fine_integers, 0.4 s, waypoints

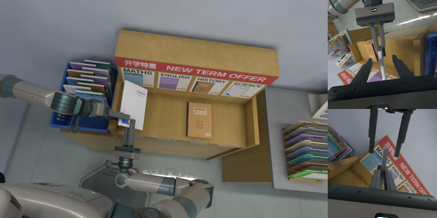R 437 -81 322, 98 12 14, -1 -75 66, 12. L 435 -38 366, 18 -65 -74, 1 75 -66, 70. Base. Camera 194 -207 1248, 35 -1 -94, 21 -97 9
43749,-8083,32215,16411,7467,19794,1152,43498,-3808,36627,-862,27757,-10467,6974,0,0,0

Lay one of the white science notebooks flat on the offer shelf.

45611,-18161,29294,15993,8813,18706,0,45730,2383,36394,4111,28715,-8688,6974,5,1,0
